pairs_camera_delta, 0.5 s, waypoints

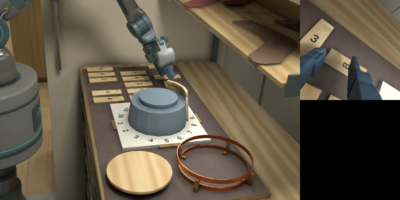R 85 -103 1572, 51 74 45, 46 21 -86, 49. Base. Camera 701, 5 -89 -46

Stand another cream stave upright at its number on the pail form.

position x=-4 y=+1 z=-2 rotation rx=-2.4 ry=+32.6 rz=+9.7
